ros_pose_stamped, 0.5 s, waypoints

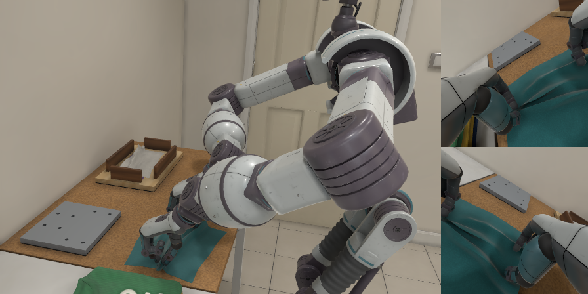R 497 205 19, 0 6 -100, 100 -4 0, 23, tips 22 28 152, 22 88 154, 9 54 92. L 506 403 17, -1 -5 -100, -100 4 1, 0, tips 23 -46 149, 25 -70 151, 9 -54 85. Base. Camera 209 1259 697, 17 -92 -36, -98 -20 6
right_pose: {position: {x: 0.4971, y: 0.2052, z: 0.0192}, orientation: {x: -0.719, y: -0.694, z: -0.020, w: 0.021}}
right_gripper: {position: 0.0227}
right_thumb: {thumb_x: 0.0222, thumb_y: 0.0278, thumb_z: 0.1523}
right_index: {index_x: 0.0225, index_y: 0.0882, index_z: 0.1538}
right_middle: {middle_x: 0.0087, middle_y: 0.0536, middle_z: 0.0916}
left_pose: {position: {x: 0.5064, y: 0.4025, z: 0.0169}, orientation: {x: 0.694, y: -0.719, z: 0.014, w: 0.020}}
left_gripper: {position: 0.0000}
left_thumb: {thumb_x: 0.0229, thumb_y: -0.0462, thumb_z: 0.1495}
left_index: {index_x: 0.0251, index_y: -0.0700, index_z: 0.1510}
left_middle: {middle_x: 0.0090, middle_y: -0.0542, middle_z: 0.0851}
base: {forward: 0.0000, left: 0.0000, turn_left: 0.000}

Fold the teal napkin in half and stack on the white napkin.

right_pose: {position: {x: 0.4980, y: 0.2055, z: 0.0182}, orientation: {x: -0.719, y: -0.694, z: -0.020, w: 0.021}}
right_gripper: {position: 0.0489}
right_thumb: {thumb_x: 0.0215, thumb_y: 0.0158, thumb_z: 0.1534}
right_index: {index_x: 0.0201, index_y: 0.1110, index_z: 0.1540}
right_middle: {middle_x: 0.0087, middle_y: 0.0545, middle_z: 0.0933}
left_pose: {position: {x: 0.5071, y: 0.4027, z: 0.0159}, orientation: {x: 0.694, y: -0.719, z: 0.013, w: 0.021}}
left_gripper: {position: 0.0002}
left_thumb: {thumb_x: 0.0215, thumb_y: -0.0437, thumb_z: 0.1513}
left_index: {index_x: 0.0246, index_y: -0.0720, index_z: 0.1530}
left_middle: {middle_x: 0.0091, middle_y: -0.0553, middle_z: 0.0793}
base: {forward: 0.0001, left: 0.0000, turn_left: 0.000}
